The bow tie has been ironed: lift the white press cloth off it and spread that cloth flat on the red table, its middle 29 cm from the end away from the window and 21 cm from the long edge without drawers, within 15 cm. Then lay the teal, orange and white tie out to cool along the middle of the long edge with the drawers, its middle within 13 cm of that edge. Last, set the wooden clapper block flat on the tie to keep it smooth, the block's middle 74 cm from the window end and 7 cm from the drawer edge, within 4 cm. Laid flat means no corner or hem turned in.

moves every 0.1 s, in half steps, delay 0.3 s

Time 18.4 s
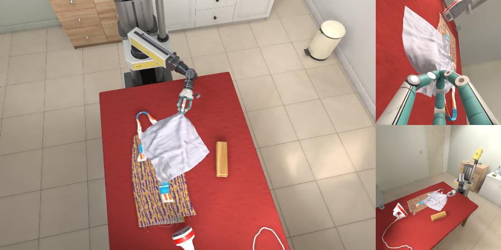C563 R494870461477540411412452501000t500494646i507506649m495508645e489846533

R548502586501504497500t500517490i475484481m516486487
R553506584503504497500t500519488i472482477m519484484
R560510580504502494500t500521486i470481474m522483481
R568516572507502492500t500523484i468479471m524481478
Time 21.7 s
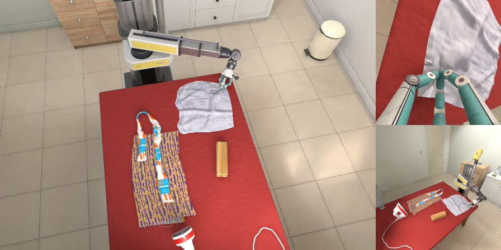C563 R565894526470579447405470508000t500493645i507504648m495507644e559846564

R501500497498498501500t500476502i509505500m485506502
R501500497t500477502m486505502
R501500497498500501500t500478503m486504502
Rt500480504m486504503
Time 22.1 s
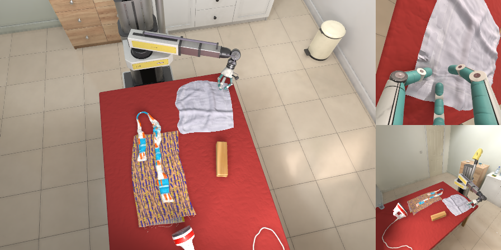C563 R564894525470578446405469508039t500476643i528516647m478515645e558846564

R503502497t500485504i498499499m492501502
R502502495t500498503i491495498m504495500
R502500495499500503500t500506501i484491494m512491496
Rt500510499i481489492m517487493
R498498495t500507500i488493496m512492496
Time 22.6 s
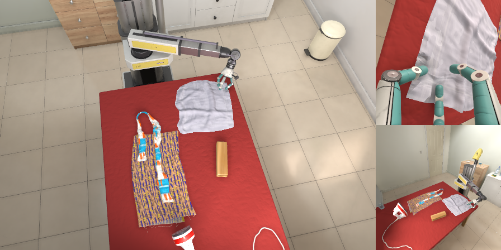C563 R564893525470578445405469509049t500468643i529517647m474517645e558846565

R496496495499500503500t500491504i513508505m487507505
R498496496t500489504
R499496498496500502500i516509505
R499494498495500502500t500493502m493504501
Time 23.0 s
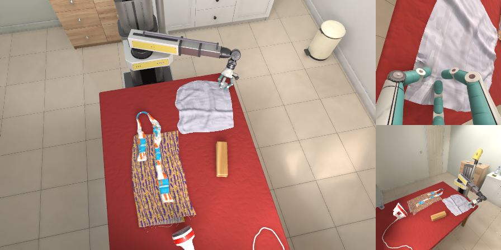C563 R564893524469577444405469509018t500477643i512507640m488507640e558846564

R498478496485498507500t500493502
R493460490477494513500t500494501m497501500
R481462467479486512500t500499500
R468474440485480507500t500501500
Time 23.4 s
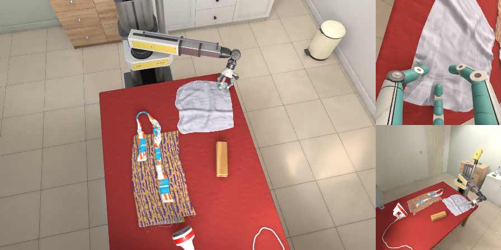C563 R564892524468576443406468509047t500469646i528517647m473516646e559846565

R461488414491474500500t500502500
R462494405494470496500
R461494399494470496500m501500500
R462490396492470497500
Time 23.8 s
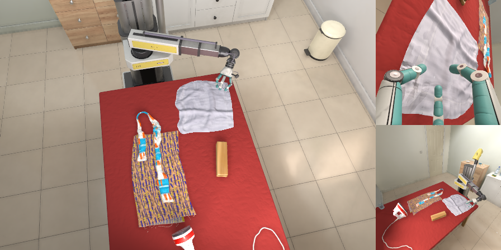C563 R560886517469565431407462506053t500465647i529517647m470517646e555846565

R460486397490468498500
R457480399487468501500
R452478403486468504500
R450478409485468507500
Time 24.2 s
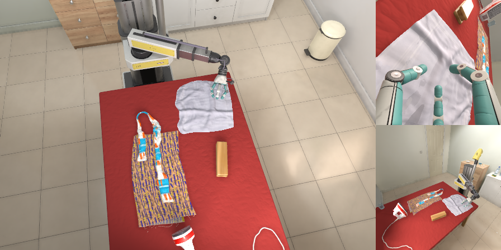C563 R553884496485563424407464488052t500466647i529517647m470517646e538846552

R442482421489468509500
R438490431493470510500
R437498443497470508500
R439500448500470504500
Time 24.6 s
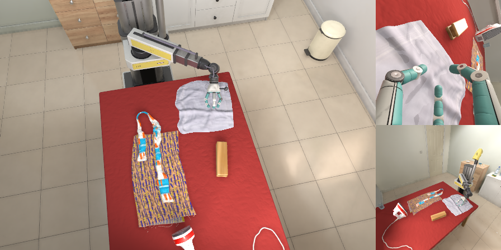C563 R544880476502556417413461471052t500466647i529517647m471517646e521846539

R442502454500470500500
R444500455501472497500
R444500459500472496500
R442498465500472496500
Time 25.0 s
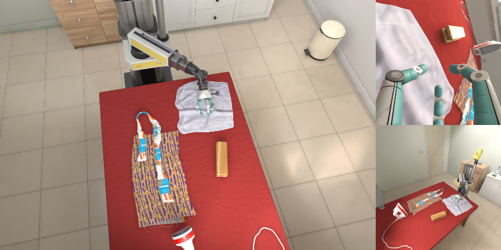C563 R532879464517555418423455454052t500466647i529517647m471517646e502846530

R439496468500470496500
R438496471498470496500
R434496475497470499500
R432496480497470499500
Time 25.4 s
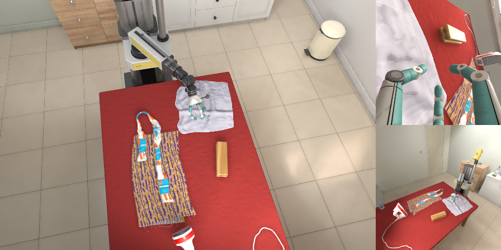C563 R522879456532555423432457441052t500466647i529517647m471517646e483846522

R428498486497470499500
R428500491500470500500
R427502498503468501500
R428502502503466501500
